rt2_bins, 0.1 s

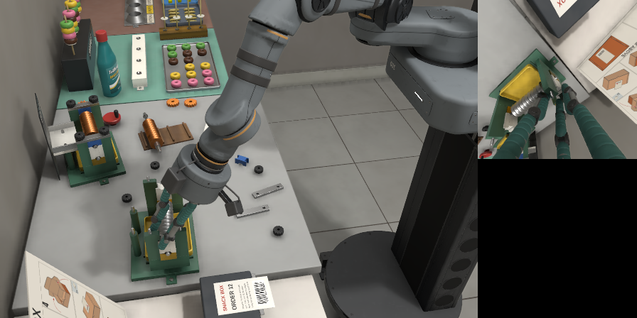R 696 217 104, 48 1 -88, -4 100 -1, 27. Base. Camera 648 866 821, -12 -76 -64, -99 16 0

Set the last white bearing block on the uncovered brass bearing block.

0 128 127 129 128 128 128 171 128 128 128
